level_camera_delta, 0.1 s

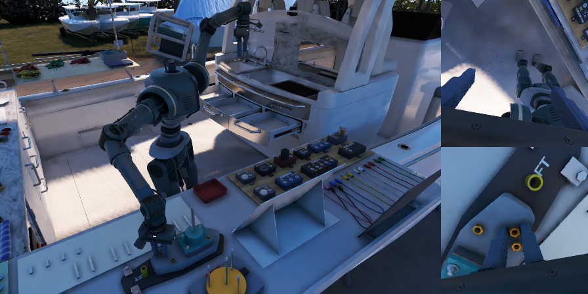R -209 806 658, 0 100 0, -98 0 17, 20. L 115 330 1574, 0 100 0, -31 0 -95, 110. Base. Camera 865, 0 51 86, 100 0 0

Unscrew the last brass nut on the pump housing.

R501491499500503500500 B500500500
